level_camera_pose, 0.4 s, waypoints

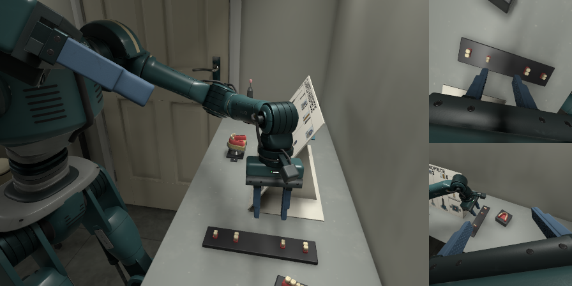R -85 83 296, 82 56 13, 29 -21 -93, 110. L 117 413 481, -1 99 -13, -99 0 12, 46. Base. Camera 504, 0 45 89, 100 1 0
R479521324582556513529479407110 L529603370499599487401500512046 B500500500

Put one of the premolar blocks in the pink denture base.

L536612365497599486402500520046
